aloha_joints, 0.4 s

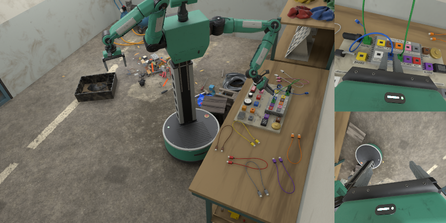R joints 153 -10 102 123 32 64 89, 262 -537 510, 0 0 -100, 0 -100 0, 110. L joints 71 73 -117 118 8 -77 125, 493 502 111, 56 55 -62, 71 -71 0, 15. Torso joints 774. Base. Camera 1817 -521 1471, -72 12 -68, 28 95 -12
[1.245, 1.266, -2.038, 2.065, 0.132, -1.349, 2.178, 0.14, 2.665, -0.179, 1.789, 2.155, 0.565, 1.120, 1.546, 1.00, 0.774, 0.000, 0.000, 0.000]

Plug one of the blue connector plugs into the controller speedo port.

[1.225, 1.253, -2.038, 2.042, 0.120, -1.336, 2.194, 0.00, 2.664, -0.180, 1.789, 2.155, 0.566, 1.120, 1.547, 1.00, 0.774, 0.000, 0.000, 0.000]
